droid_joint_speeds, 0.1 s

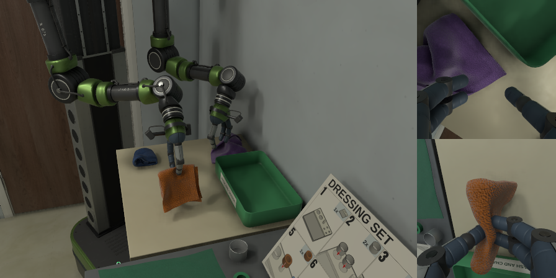R joints -31 3 98 -47 -70 -119, 540 -71 966, 24 -12 -96, -87 41 -27, 4, tips 0 -8 144, 12 13 145, -12 14 145. L joints 9 -7 103 40 -92 97, 427 206 906, 0 0 -100, 23 -97 0, 45, tips 0 32 146, 12 -31 147, -12 -31 147. Torso joints 767. Base. Camera 1216 -578 1564, -63 59 -50, 67 74 2

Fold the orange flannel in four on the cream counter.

[-0.65, -0.11, -0.01, -0.49, -0.18, 0.49, 1.00, 0.000, 0.000, 0.000, 0.000, 0.000, 0.000, 0.000, 0.000, 0.000, 0.01, -0.01, 0.01, 0.00, 0.00, 0.00, 0.64, 0.000, 0.000, 0.000, 0.000, 0.000, 0.000, 0.000, 0.000, 0.000, 0.000, 0.000, 0.000, 0.00]
